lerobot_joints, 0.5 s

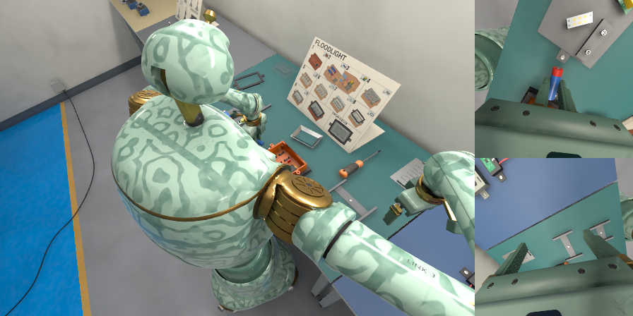R joints 59 98 -62 129 117 -95 3, 310 -425 189, 0 1 -100, -85 53 0, 110. L joints 68 41 -92 119 92 -100 -157, 361 146 48, 0 -1 -100, 100 4 0, 17. Torso joints 346. Base. Camera -97 -331 855, 34 49 -81, 65 -74 -18
{"right_j1.pos": 59.1, "right_j2.pos": 98.1, "right_j3.pos": -61.8, "right_j4.pos": 129.2, "right_j5.pos": 117.3, "right_j6.pos": -95.4, "right_j7.pos": 3.1, "right_grip.pos": 100, "left_j1.pos": 68.3, "left_j2.pos": 40.6, "left_j3.pos": -91.5, "left_j4.pos": 118.6, "left_j5.pos": 92.0, "left_j6.pos": -99.6, "left_j7.pos": -156.9, "left_grip.pos": 16, "t1.pos": 346.2, "forward.pos": 0.0, "left.pos": 0.0, "turn_left.pos": 0.0}

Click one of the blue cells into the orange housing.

{"right_j1.pos": 59.1, "right_j2.pos": 98.2, "right_j3.pos": -61.8, "right_j4.pos": 129.2, "right_j5.pos": 117.3, "right_j6.pos": -95.4, "right_j7.pos": 3.2, "right_grip.pos": 100, "left_j1.pos": 78.4, "left_j2.pos": 36.1, "left_j3.pos": -94.0, "left_j4.pos": 122.5, "left_j5.pos": 102.0, "left_j6.pos": -103.5, "left_j7.pos": -109.3, "left_grip.pos": 0, "t1.pos": 346.2, "forward.pos": 0.1, "left.pos": -0.2, "turn_left.pos": 0.0}
